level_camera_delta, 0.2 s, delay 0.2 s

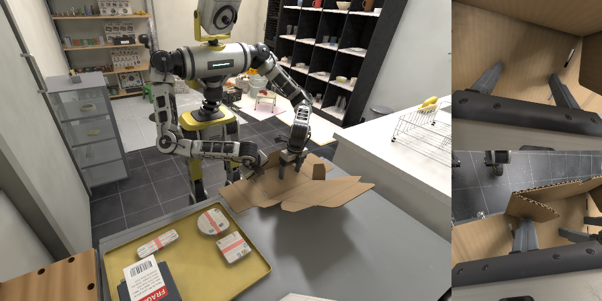R 146 621 722, 29 85 44, 75 -49 44, 0. L 291 636 752, 0 100 0, 86 0 51, 84. Base. Camera 1451, 1 57 82, 100 -2 0

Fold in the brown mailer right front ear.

R496497483492506493500 L500511500500500500501 B500500500
